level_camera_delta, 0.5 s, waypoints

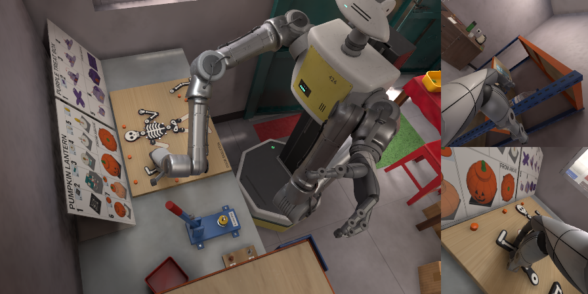R -129 1085 553, -3 100 3, -56 -4 83, 3, tips 18 38 122, 18 66 123, 7 47 74, -10 43 66. L 268 533 222, -92 2 -39, -39 -8 92, 104, tips 9 10 133, 25 -112 135, 7 -113 135, -11 -113 131. Base. Camera 1108, 9 85 52, 99 -11 0

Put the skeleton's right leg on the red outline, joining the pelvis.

R501486500500500500497t500506498i501492498m500501495r500501496 L499501499 B500500500
